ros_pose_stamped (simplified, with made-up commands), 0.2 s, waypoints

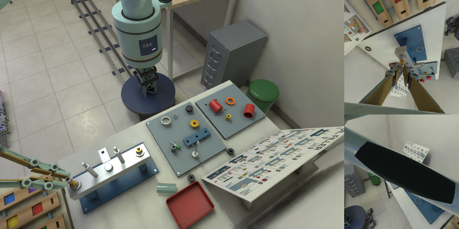R 829 -606 199, 35 61 -71, -87 50 0, 14. Base. Camera 1126 -412 764, -48 28 -83, 51 86 0
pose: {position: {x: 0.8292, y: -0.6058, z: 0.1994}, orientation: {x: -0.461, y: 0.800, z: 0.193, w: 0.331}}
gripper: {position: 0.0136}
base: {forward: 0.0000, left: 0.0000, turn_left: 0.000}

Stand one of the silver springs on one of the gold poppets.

pose: {position: {x: 0.8290, y: -0.6060, z: 0.1839}, orientation: {x: -0.465, y: 0.801, z: 0.189, w: 0.327}}
gripper: {position: 0.0087}
base: {forward: 0.0003, left: 0.0000, turn_left: 0.000}
